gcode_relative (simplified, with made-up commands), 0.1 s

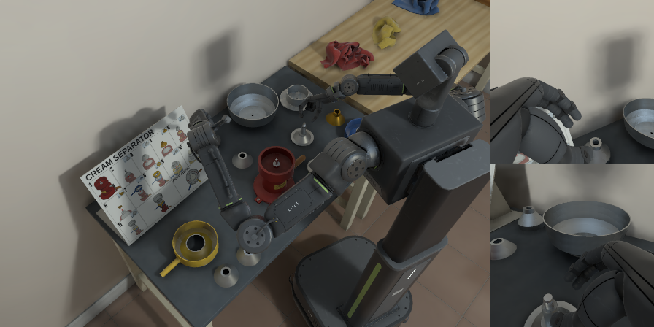R 504 17 881, -32 56 -76, 87 50 0, 35, tips 12 15 104, 20 63 105, 5 63 105, -8 34 56, -17 33 50. L 442 441 1117, 28 -53 -80, -95 -25 -17, 30, tips 12 -18 105, 20 -60 105, 5 -60 105, -8 -34 56, -18 -33 50. Base. Camera -425 751 2117, 54 -27 -80, -45 -90 0

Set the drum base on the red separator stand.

T1 G91 G1 X-1.0 Y1.9 Z-4.0 A0.0 B0.0 C0.0 S35.7
T2 G91 G1 X0.0 Y0.0 Z0.0 A0.0 B0.0 C0.0 S30.0
